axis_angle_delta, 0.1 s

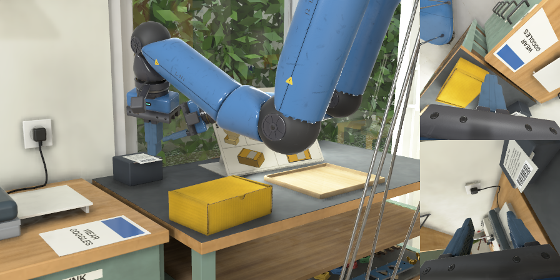R 677 -297 1050, 91 27 -31, -30 -9 -95, 60. L 502 59 1073, 14 -24 -96, 99 4 13, 0. Base. Camera 2 923 1283, 39 -90 -19, -92 -40 -1

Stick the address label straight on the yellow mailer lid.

right position: -0.1 0.1 0.1
left position: 0.0 0.1 0.0
base: 0.1 -0.4 1.7
